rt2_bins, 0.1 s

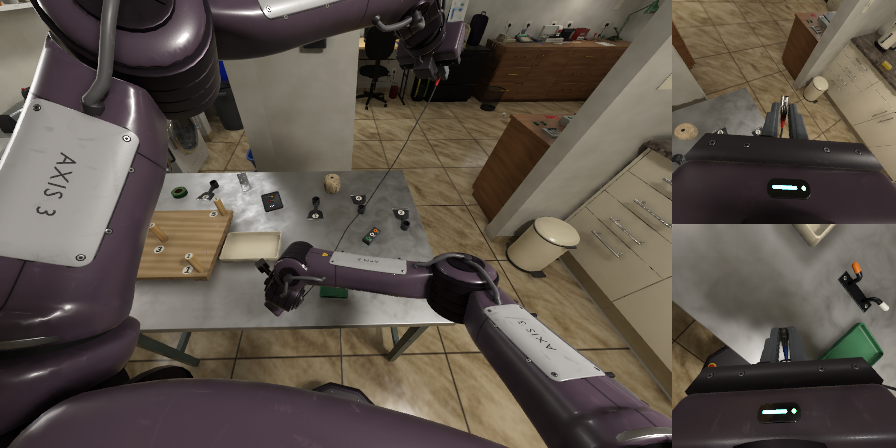R 380 211 51, 33 24 -91, 87 -46 19, 12. L 749 -92 528, 68 -44 -58, -39 -89 22, 12. Base. Head 12 49. Camera 134 17 683, 64 13 -75, 20 -98 0

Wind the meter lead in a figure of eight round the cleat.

0 123 127 129 118 128 149 255 125 121 130 132 124 123 254 128 128 128 128 128
